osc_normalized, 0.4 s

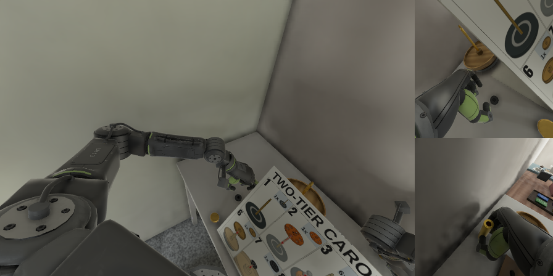R 459 -408 19, 36 -11 -93, -30 -96 0, 8, tips 18 30 106, 18 62 107, 6 44 71, -10 40 63, -21 39 57. L 418 72 70, -8 -3 -100, -49 87 1, 26, tips 16 -19 106, 16 -75 108, 7 -44 74, -10 -40 66, -21 -39 59. Base. Camera 95 38 641, 63 34 -70, 48 -88 0

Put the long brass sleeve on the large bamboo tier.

[0.001, 0.002, 0.109, 0.001, 0.002, 0.028, 1.00, 0.003, 0.008, 0.003, 0.001, -0.012, 0.002, 0.001, 0.001, -0.029, 0.001, -0.001, -0.027, 0.003, 0.000, -0.015, 0.000, 0.000, 0.000, 0.000, 0.000, 0.000, 0.46, 0.000, 0.000, 0.000, 0.000, 0.000, 0.000, 0.000, 0.000, 0.000, 0.000, 0.000, 0.000, 0.000, 0.000, 0.000, 0.000, 0.000, 0.000]
